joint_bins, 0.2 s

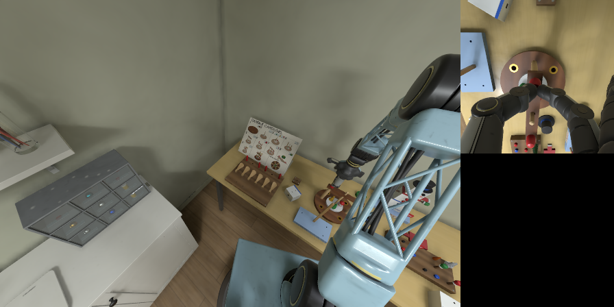R joints 17 35 -7 111 6 32 -2, 630 -241 997, 2 -2 -100, 90 -44 3, 0, tips 0 -12 175, 30 114 166, 0 9 178, -30 116 164. Torso joints 609. Base. Camera 15 224 1760, 66 17 -73, 25 -97 0

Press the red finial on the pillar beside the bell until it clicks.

128 129 128 128 128 128 128 0 128 128 128 128 128 128 128 128 128 128 128 128 128 128 128 128
